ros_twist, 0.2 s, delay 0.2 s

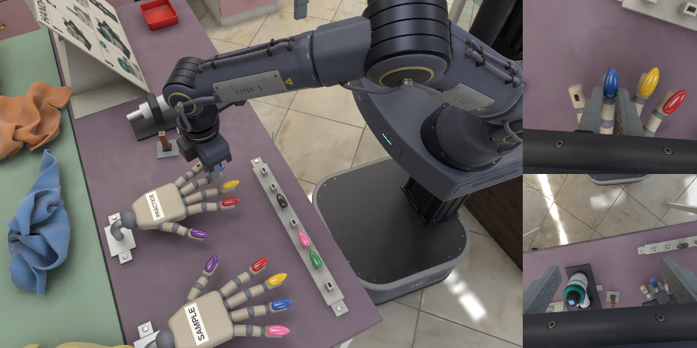R 368 -81 327, 0 0 -100, 0 100 0, 110. L 577 47 71, 1 0 -100, -28 96 0, 15. Base. Camera 604 519 716, -15 -55 -82, -94 33 -4

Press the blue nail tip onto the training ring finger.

right_twist: {linear: {x: 0.000, y: 0.000, z: 0.000}, angular: {x: 0.00, y: 0.00, z: 0.00}}
right_gripper: {position: 0.110}
left_twist: {linear: {x: 0.002, y: 0.004, z: -0.020}, angular: {x: 0.00, y: 0.00, z: 0.00}}
left_gripper: {position: 0.000}
cmd_vel: {linear: {x: 0.000, y: 0.000}, angular: {z: 0.00}}
